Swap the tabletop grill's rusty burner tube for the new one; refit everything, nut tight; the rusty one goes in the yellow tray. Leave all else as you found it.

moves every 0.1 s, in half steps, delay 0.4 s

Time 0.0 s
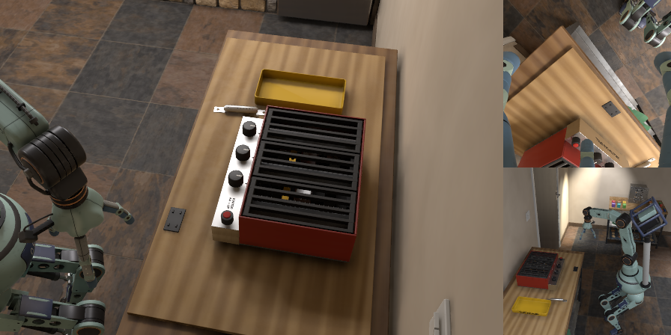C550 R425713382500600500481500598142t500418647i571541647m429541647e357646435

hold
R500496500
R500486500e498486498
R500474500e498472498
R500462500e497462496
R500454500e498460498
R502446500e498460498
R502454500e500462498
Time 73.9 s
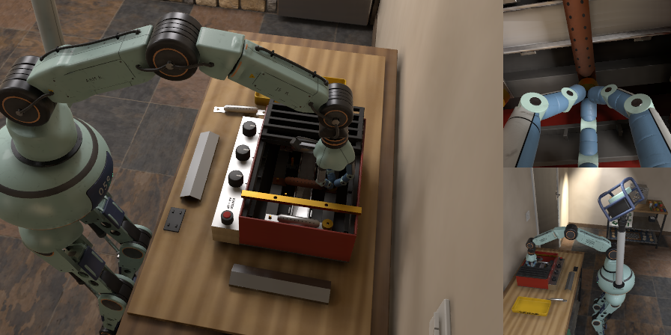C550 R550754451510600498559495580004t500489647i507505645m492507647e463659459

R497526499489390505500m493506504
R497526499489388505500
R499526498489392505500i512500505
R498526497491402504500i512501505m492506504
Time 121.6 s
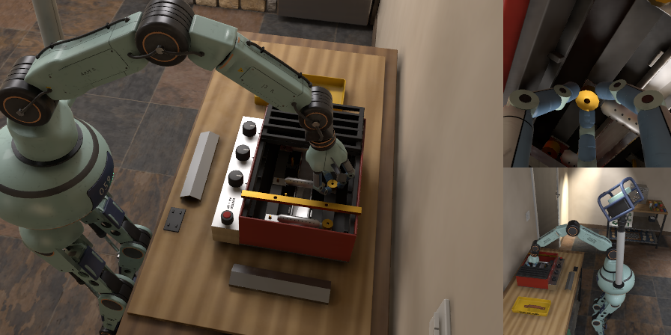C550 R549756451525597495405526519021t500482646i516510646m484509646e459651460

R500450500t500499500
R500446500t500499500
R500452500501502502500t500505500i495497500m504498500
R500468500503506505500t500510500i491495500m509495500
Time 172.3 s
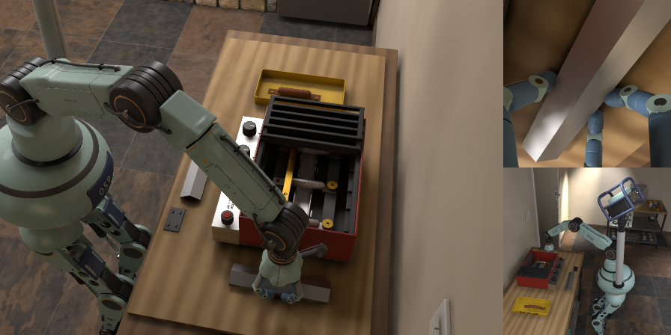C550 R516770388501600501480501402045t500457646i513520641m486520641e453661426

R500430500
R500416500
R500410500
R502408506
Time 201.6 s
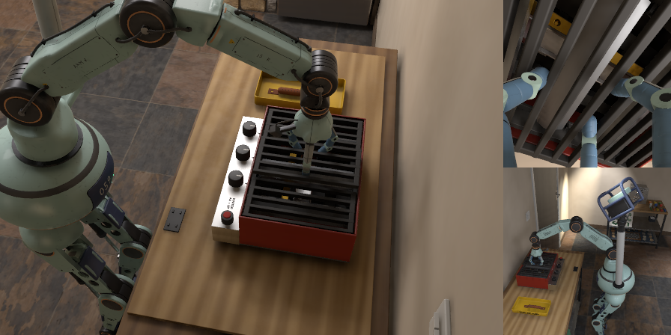C550 R533736457500600500518500598062t500449647i527519645m472519645e453641462

R499514503501500502500
R498516501
R498512501
R498504501
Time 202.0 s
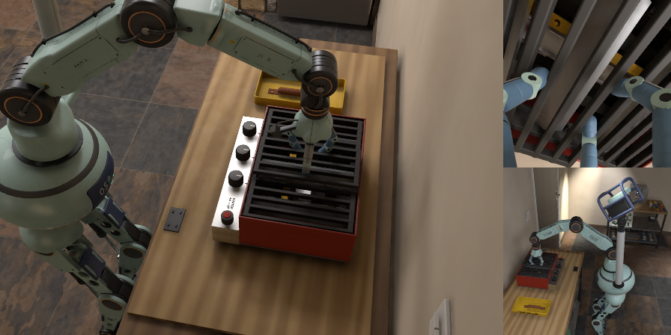C550 R534737457499600500518501598062t500449647i527519645m472519645e453642463

R498498501
hold
hold
R500498500t500530493i499480496m501480496
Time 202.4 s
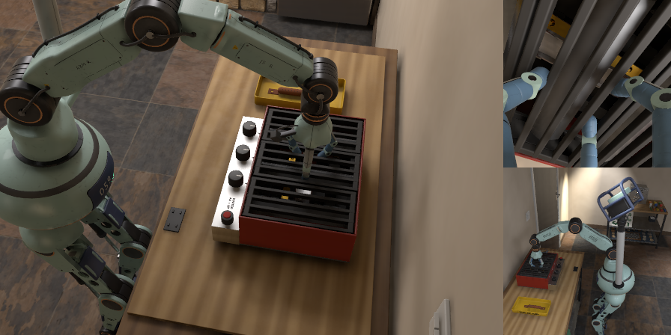C550 R534742458499600500518500598062t500449647i527519645m472519645e455644462

R500506500t500520497i499490499m502491499
Rt500507500i500496500m500496500
Rt500499500i501500500m499500500
R498498501t500497500i503501500m497501500
R498486501t500495500i505502500m495502500
R497464499t500493500i518507500m483507500
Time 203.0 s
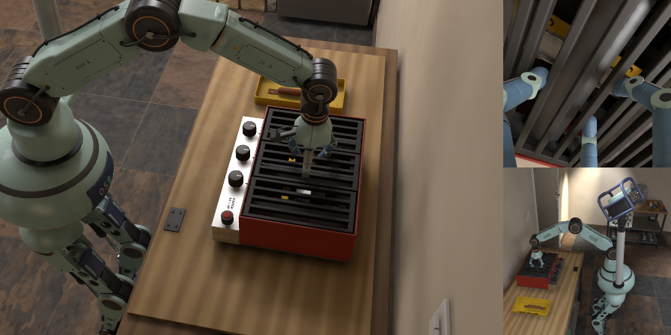C550 R534742458499600500518500598063t500449647i527520646m472520646e455644462

R492444498t500495500i521507500m481507500
R476440496t500501499i514504500m487504500
R456444495t500499499i509503500m491503500
R432448494t500487500i514507501m486507501
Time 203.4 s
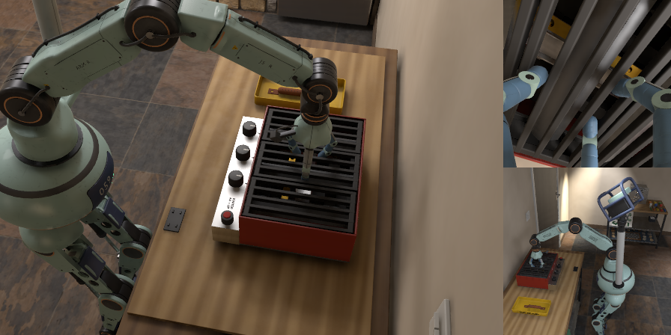C550 R534740458499600500518500598071t500445647i530522646m469522646e454643463

R411450492t500477501i523513501m477513501
R397448489500502500500i520512500m480512500
R391448488t500491500i512507499
R390448489t500496499
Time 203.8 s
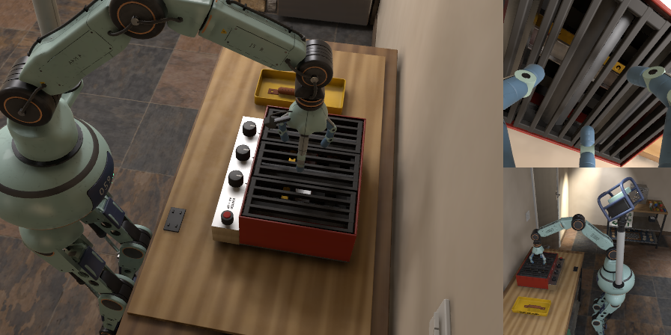C550 R527728457499600500518500598097t500442646i548528646m452528646e444631463

R391448490501500502500
R404454492
R421462492
R443472494
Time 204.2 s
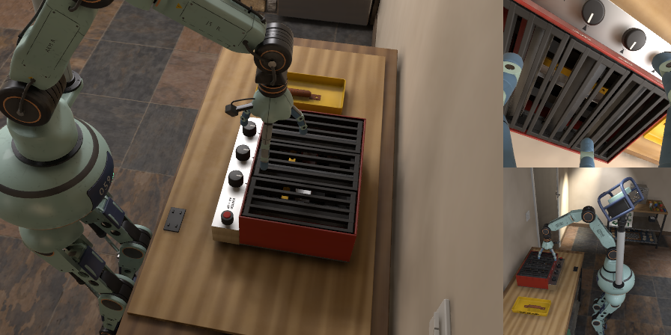C550 R507718455500600500519500598142t500420647i570540647m430541647e429619463

R466482496
R484492498
hold
R503502501500500500500
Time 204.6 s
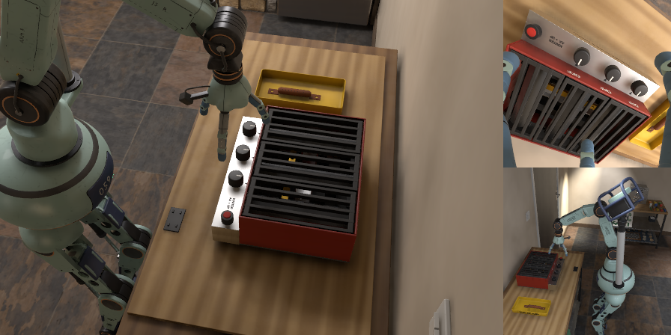C550 R485707453501600500519500598142t500418646i571541647m429541647e405608464

R503500501
R500500500
hold
hold
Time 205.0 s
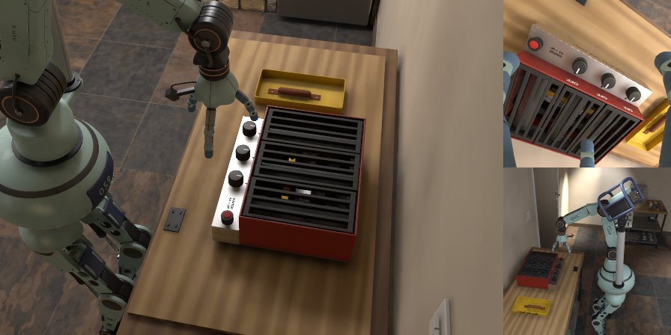C550 R481706452500600500519500598142t500418646i571541647m429541647e403607464

hold
hold
hold
hold
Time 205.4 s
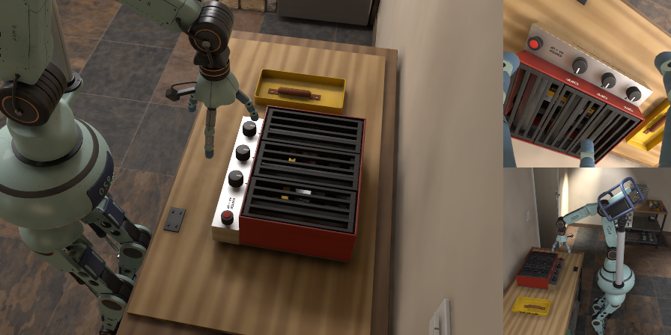C550 R482706452500600500519500598142t500418646i571541647m429541647e403607464

hold
hold
hold
hold
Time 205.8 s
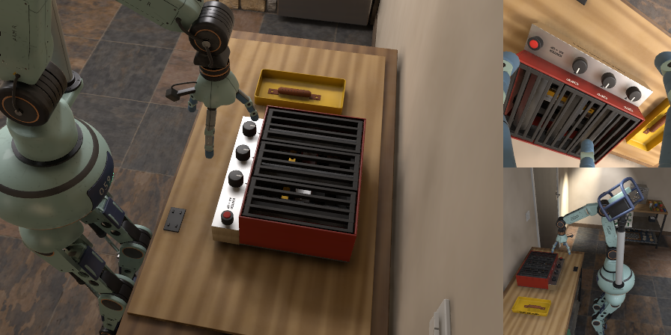C550 R482706452500600500519500598142t500418646i571541647m429541647e404607464

done
